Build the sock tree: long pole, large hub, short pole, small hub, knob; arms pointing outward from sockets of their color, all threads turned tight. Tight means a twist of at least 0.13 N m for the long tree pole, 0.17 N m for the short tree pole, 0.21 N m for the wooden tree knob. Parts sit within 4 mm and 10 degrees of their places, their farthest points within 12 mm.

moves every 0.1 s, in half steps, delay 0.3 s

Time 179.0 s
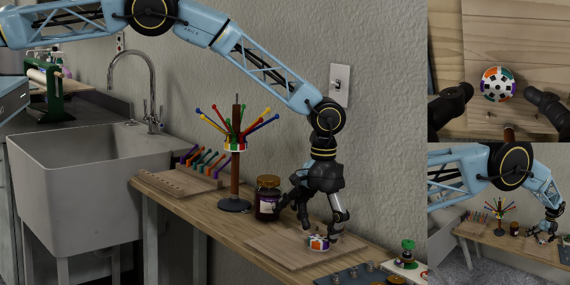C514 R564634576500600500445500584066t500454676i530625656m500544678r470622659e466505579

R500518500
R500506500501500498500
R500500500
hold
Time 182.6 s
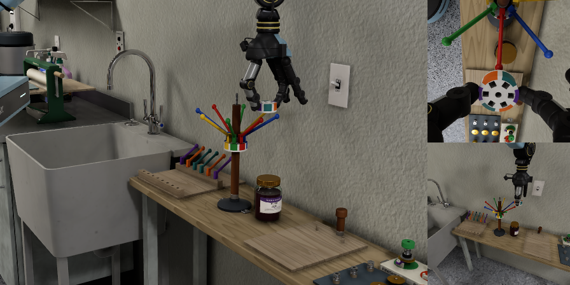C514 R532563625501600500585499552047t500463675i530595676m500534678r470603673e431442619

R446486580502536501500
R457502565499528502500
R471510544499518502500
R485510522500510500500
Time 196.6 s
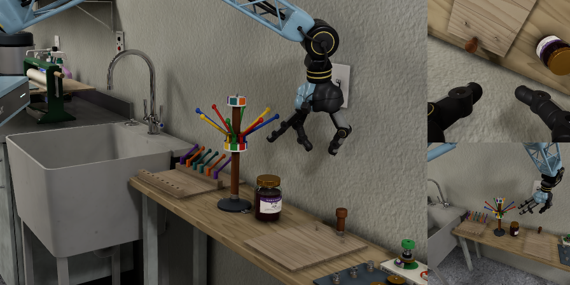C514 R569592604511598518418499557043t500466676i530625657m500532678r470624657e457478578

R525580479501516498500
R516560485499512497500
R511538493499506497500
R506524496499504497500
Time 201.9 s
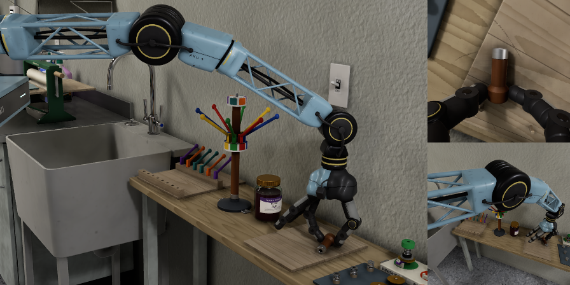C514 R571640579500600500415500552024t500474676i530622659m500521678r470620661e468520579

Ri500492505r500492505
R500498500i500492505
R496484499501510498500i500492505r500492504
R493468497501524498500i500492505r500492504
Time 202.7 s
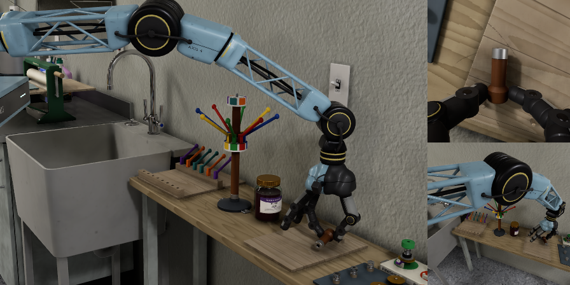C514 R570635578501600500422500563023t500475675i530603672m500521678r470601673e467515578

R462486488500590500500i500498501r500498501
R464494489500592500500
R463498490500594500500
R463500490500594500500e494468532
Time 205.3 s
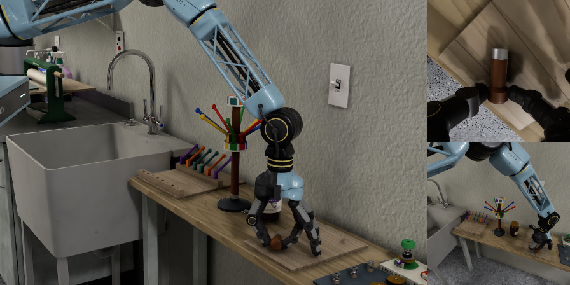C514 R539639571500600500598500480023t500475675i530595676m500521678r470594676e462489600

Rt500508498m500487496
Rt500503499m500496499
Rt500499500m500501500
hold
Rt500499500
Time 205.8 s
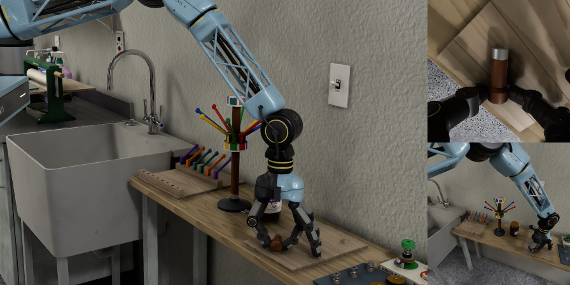C514 R539640571500600500598500480023t500475675i530595676m500521678r470594676e463489600

Rt500499500m500500499
Rt500497500m500503500
Rt500492500i500510495m500509500r500510495
Rt500489500i500519489m500511500r500517491
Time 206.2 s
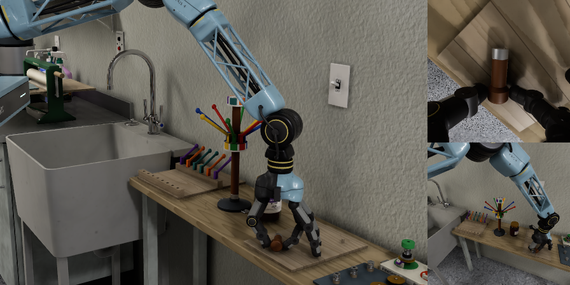C514 R539640571500600500598500480026t500473675i530595676m500523678r470594676e463489600

Rt500493500i500520489m500508500r500517491
Rt500497500i500519487r500516489
Ri500512491r500514489
Ri500508493r500512491
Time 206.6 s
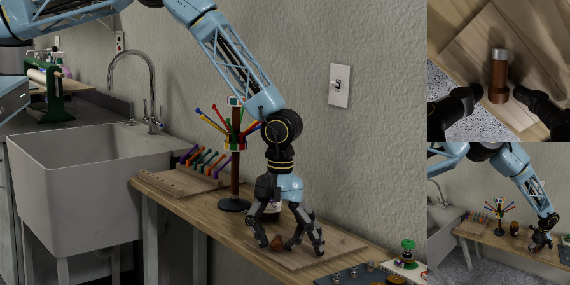C514 R539640571500600500598500480042t500466675i530606670m500531678r470606671e463490600

Ri500505496
Ri500503497r500504497
hold
R500500500504500500500i500501499
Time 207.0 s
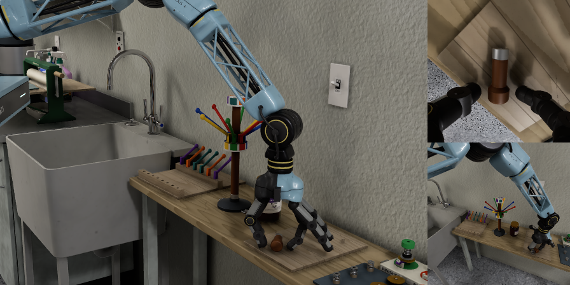C514 R539640571500600500598500480046t500464675i530622659m500533678r470622659e463490600

R497500497523500496500e499496451
R495500492546502492500e498498408
R493500485560502488500e499512378
R495500485564500488500e497530371
R499498491551500489500e493532382
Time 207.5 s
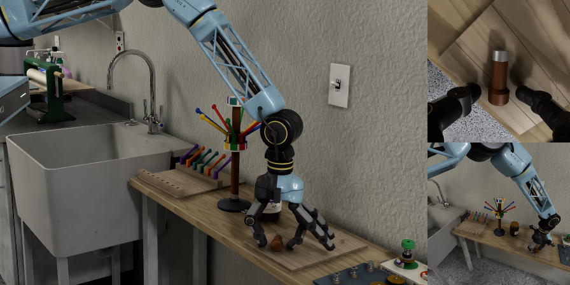C514 R539640571501600506598500480046t500464675i530625657m500533678r470625657e463489596

R500498494535500492500
hold
R498500499507502498500
hold
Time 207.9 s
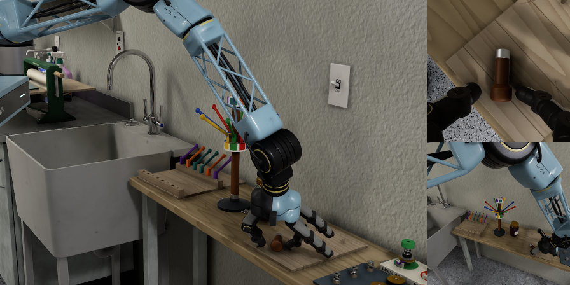C514 R538640570509589544598500480046t500464675i530625657m500533678r470625657e462493572

hold
hold
hold
R503504499499500502500t500503500m500497500
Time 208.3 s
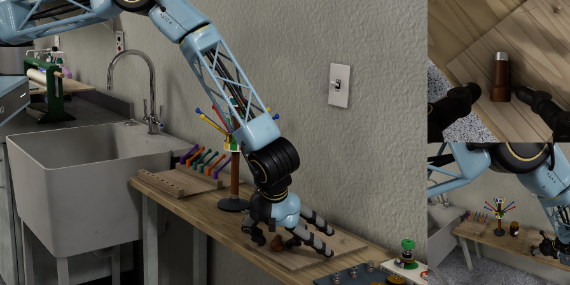C514 R538639570511585551598500480046t500464675i530625657m500533678r470625657e461495566

R505506498t500504500m500496500
R505506498t500504500
Rt500504500m500496500
Rt500504500m500496500
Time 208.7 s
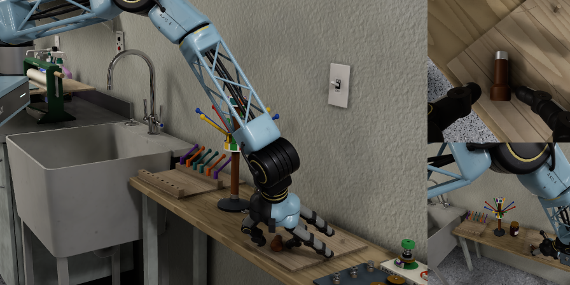C514 R538640569511585551598500479045t500464675i530625657m500533678r470625657e461495566

Rt500504500m500496500
Rt500504500m500496500
Rt500504500m500496500
Rt500504500m500496500
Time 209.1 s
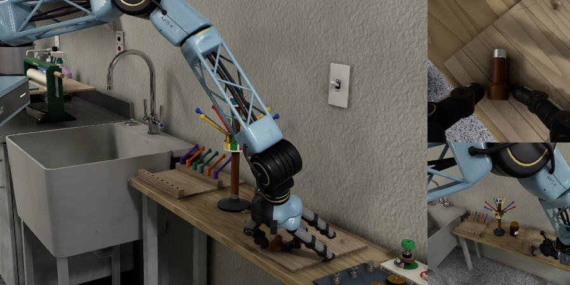C514 R539640569510585551598500480036t500469675i530625657m500528678r470625657e461496566

Rt500504500m500496500
Rt500504500m500496500
Rt500503499i500499501m500495498
Rt500509497i500494505m500484494r500496503
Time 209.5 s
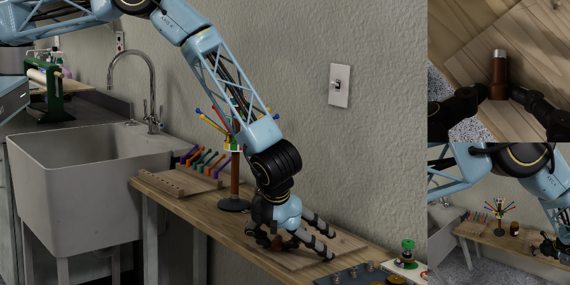C514 R539640569510585551598500480026t500474675i530625657m500523678r470625657e461496566

Rt500516494i500493506m500474489r500493506
R500496500500498500500t500517493i500492506m500473488r500493506
R499482502500490494500t500518493i500492506m500473488r500492506
R501466503500480483500t500518493i500492506r500492506
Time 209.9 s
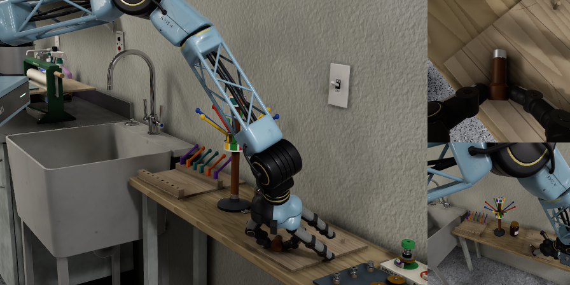C514 R539640569510585551598500480023t500475675i530622659m500522677r470622659e461496566

R502462501499462470500i500492505r500492506
R504466501497448456500i500492505r500492505
R503474503495442451500i500492505r500492505
R503476503494440449500i500492505r500493504e477480453
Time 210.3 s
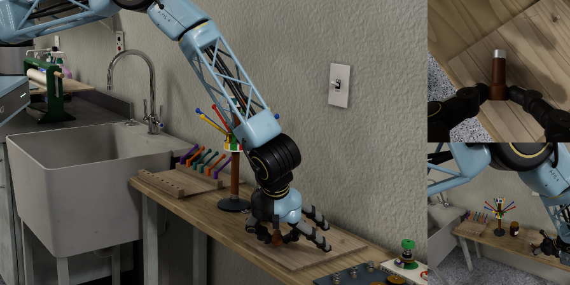C514 R539636569512585552599491490022t500476675i530613666m500521677r470613666e460493565

R504480506494442449500i500492505r500493504e478486451
R504484506492442448500i500491504r500494503e476492444
R503486503490444447500e475496441
R501488503488446446500i500495502r500496502e474502439
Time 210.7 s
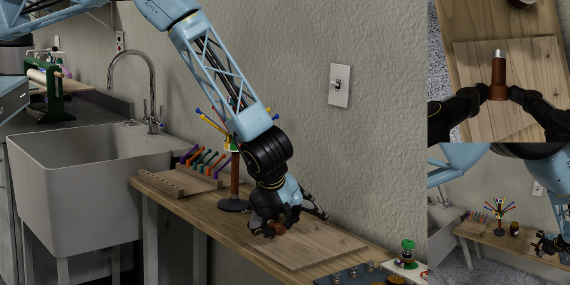C514 R540630570520581555584457533022t500476675i530603672m500521677r470605672e455487555

R503490503488448446500r500496502e471506436
R504492501486448446500e470512433
R503494503484448445500e470518433
R502496505484450447500
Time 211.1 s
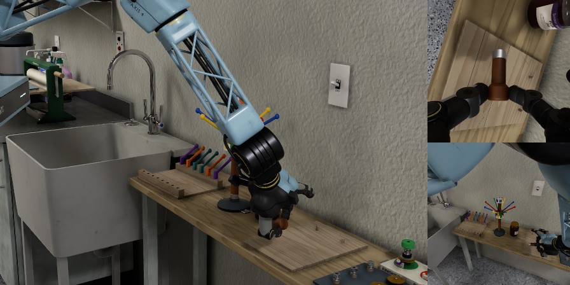C514 R541627571528577558542436564022t500476675i530595675m500521677r470599675e449486543

R503498503484454447500
R503498503482456446500e455544415
R501498503483462453500e451552413
R502498501485468460500e452554422
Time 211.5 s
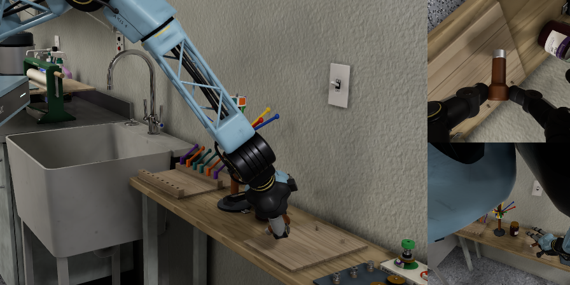C514 R542626572536571561488439578022t500476675i530595676m500521677r470596676e443489530

R501500503485472465500e453566425
R503502503485474465500
R504502501486474463500
R503502503486472463500
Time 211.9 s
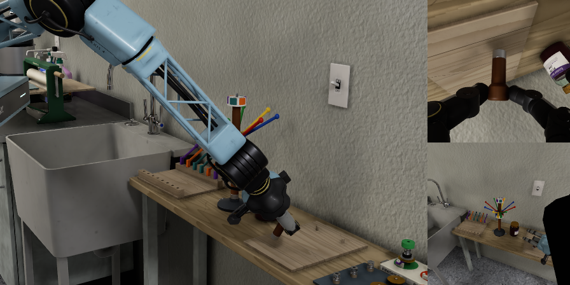C514 R543626572542566562449460577022t500476675i530595676m500521677r470596676e433499513

R501504503485474465500
R502504501485476467500
R502504501489484477500
hold
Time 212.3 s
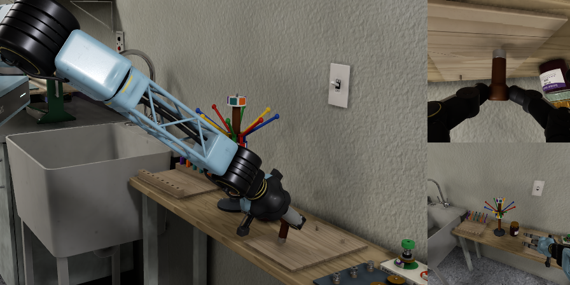C514 R543626573546562564427486567022t500476675i530595676m500521677r470596676e423515499

hold
hold
R499500502500502500500
R499504502500506500500e495508496
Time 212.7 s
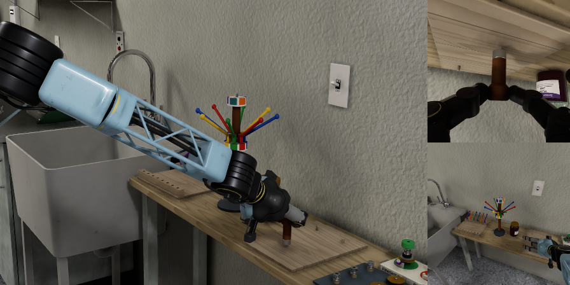C514 R544627573548560564420500560022t500476675i530595676m500521677r470596676e417527494

R497506501500508500500e492514493
R497510501500508500500
R500510500500506500500
R499514502
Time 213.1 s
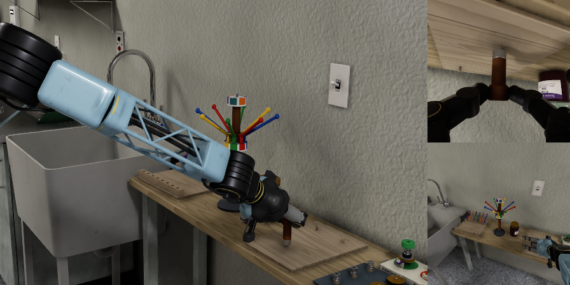C514 R543628573550560563422500562022t500476675i530595676m500521677r470596676e416528493

R500510500
R500510500
R500500500
hold
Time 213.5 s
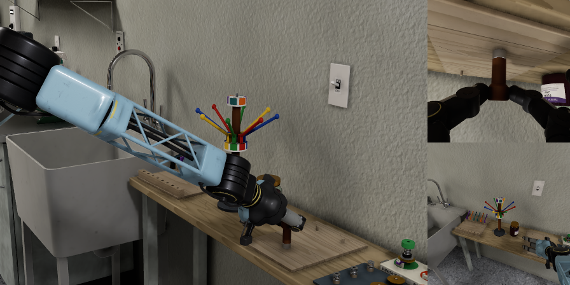C514 R543630573552560561424500565022t500476675i530595676m500521677r470596676e416530493

hold
hold
hold
hold
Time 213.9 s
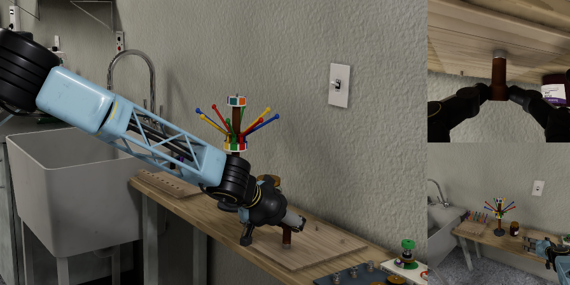C514 R544630573552560561424500565022t500476675i530595676m500521677r470596676e416530493

Rt500514495m500480492r500499500
Rt500505499m500493498
R499498502t500499500m500500501r500501500
Rm500501500r500501500
R500500500t500499500
Rt500499500m500500499e494510498
Rt500497499m500502499
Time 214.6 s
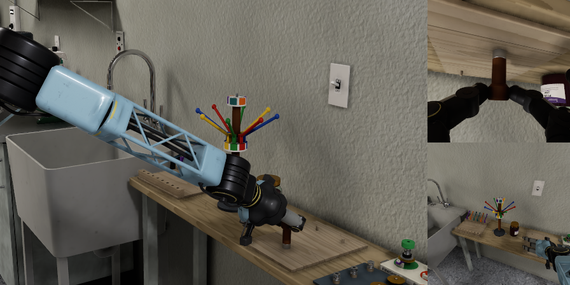C514 R543630573552560561424500565025t500475675i530595676m500523678r470596676e416530493

Rt500492500i500510495m500508500r500509495
Rt500491500i500516491m500509500r500516491
Rt500494501i500517491m500507501r500517490
Ri500516490r500515489
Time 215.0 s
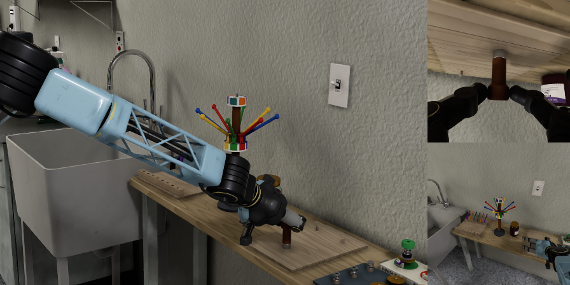C514 R543630573552560561424500565028t500473675i530595676m500524677r470597676e415531492

Ri500513491r500511491
Ri500511491r500511491
hold
Ri500505496
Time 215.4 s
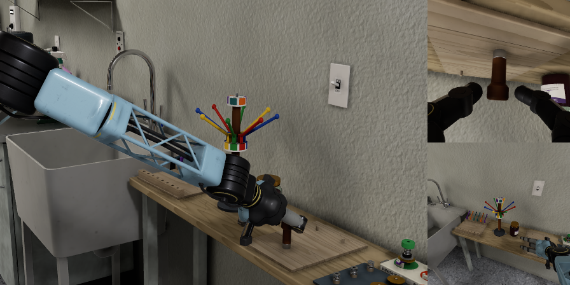C514 R543630573552560561424500565043t500466676i530615665m500532678r470615665e415531492

hold
R500498500
R497484497
R494472493e486482491
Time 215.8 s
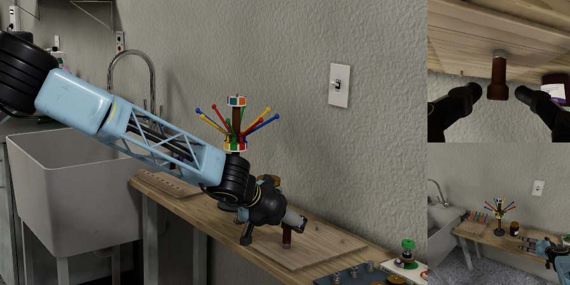C514 R543630573552560561424500565043t500465676i530625657m500532678r470624657e415531492

R494464493491502507500e503446503
R496464499484504515500e532398529
R501462503480504518500e546376547
R501470503478504519500e552378562
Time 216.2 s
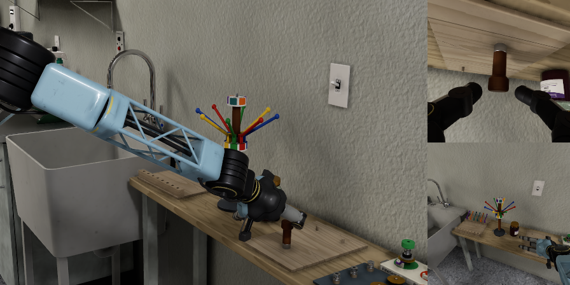C514 R542626572552561560424500565043t500465676i530625657m500532678r470624657e414529491

R500474500474504522500e556378579
R501478503471504526500e558386590
R503478503471506527500e556402596
R502478501471506527500e550420594
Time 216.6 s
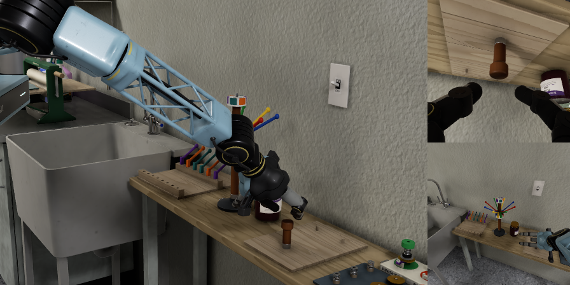C514 R542620572544575549426500567043t500465676i530625657m500532678r470624657e421506500

R497478501467506532500e550438594
R496474500462508539500e554458595
R494474498458510544500e557478598
R488480493463508537500e548488584
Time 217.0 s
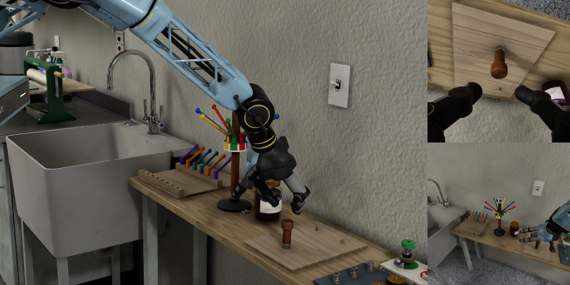C514 R542616572530591530429500570043t500465676i530625657m500532678r470624657e432486518

R480490490473506526500
R482496491486502514500
hold
hold
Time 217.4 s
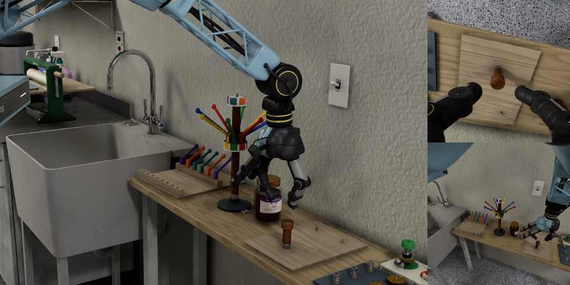C514 R539611570505600504433500574043t500465676i530625657m500532678r470624657e442480535

R500502500
hold
hold
R509512505
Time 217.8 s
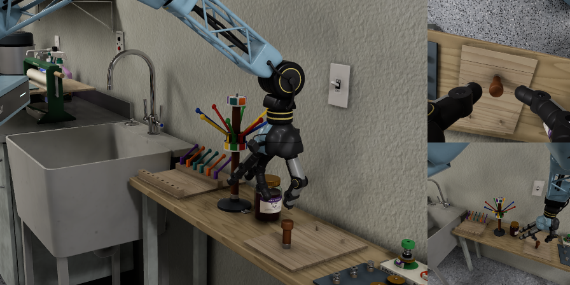C514 R537611569501600501433500575043t500465676i530625657m500532678r470624657e444479539

R517526513
R525540520499502502500
R528544523
R525536520
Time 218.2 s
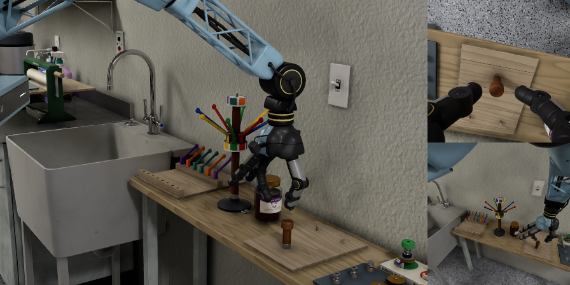C514 R538613570501600501433500575043t500465676i530625657m500532678r470624657e445480540

R518526515498500499500
R508512507
hold
hold
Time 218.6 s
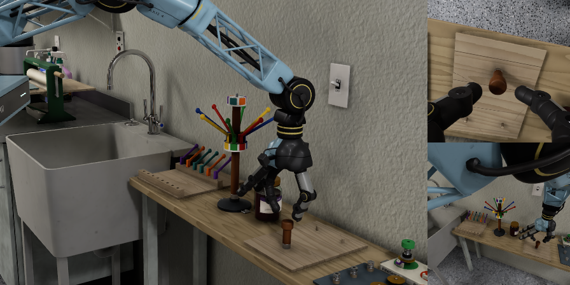C514 R544621574499600500434499575043t500465676i530625657m500532678r470624657e451489544

hold
hold
R500514500500498500500
R502528501
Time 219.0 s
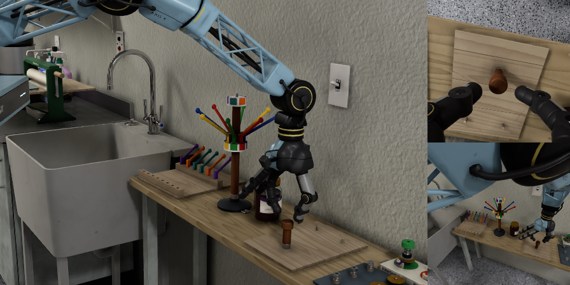C514 R544622575500600500434500575043t500465676i530625657m500532678r470624657e452490545

R502532501
R500526500
R497516501
hold
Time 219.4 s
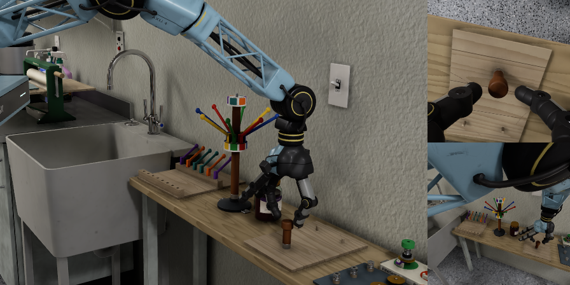C514 R545626575499600500433500575043t500465676i530625657m500532678r470624657e453492546

hold
hold
hold
R501502498503500499500t500502500m500498500
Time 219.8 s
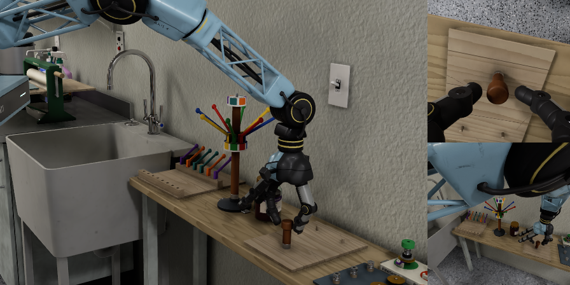C514 R544629575500600500434500575043t500465676i530625657m500532678r470624657e454495546

Rt500505500m500495500
R501502498
Rt500505500m500495500
Rt500505500m500495500
Rt500505500m500495500
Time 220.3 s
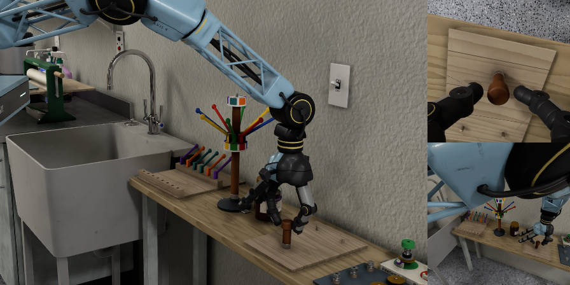C514 R544629575500600501434500575038t500468676i530625657m500529678r470624657e453495545

Rt500505500m500495500
Rt500505500m500495500
Rt500501500m500499500
Rt500507498i500498501m500489496r500497502
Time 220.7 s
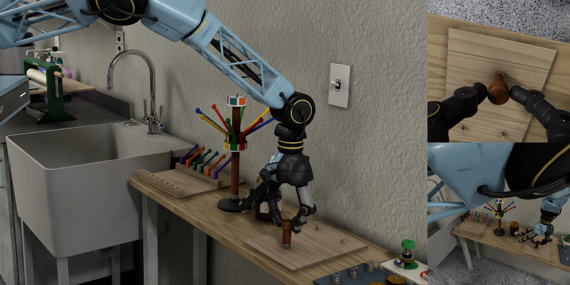C514 R545629575500600501434500575028t500473676i530625657m500524678r470624657e454495545

Rt500513495i500495505m500478491r500493506
Rt500519492i500492506m500471487r500493506
Ri500492506r500492506
R500496500t500519493i500492506m500472488r500492506
R500482500i500492506r500492506
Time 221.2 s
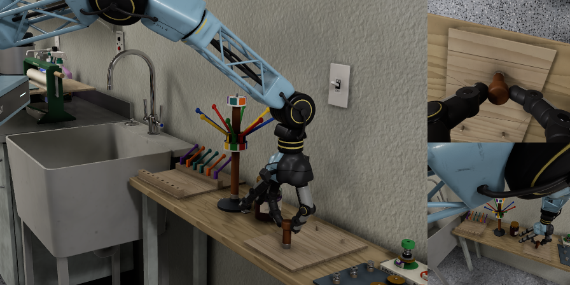C514 R545629575500600501434500575023t500475676i530622659m500522678r470621659e454495545

R499464502i500492505r500492505
R493446512500496500500i500492505r500492505
R488436527500490500500i500492505r500492505e485458499
R482424542500476500500i500492505r500492505
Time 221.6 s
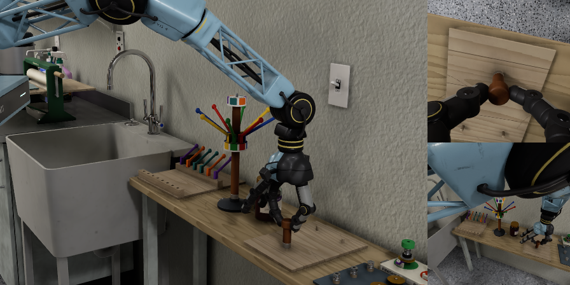C514 R545628575500600501433500575022t500476675i530613666m500522677r470612667e453494545

R476416553500460500500i500492505r500493504
R472412558499450502500
R471412560499446502500
R473416560501442503500
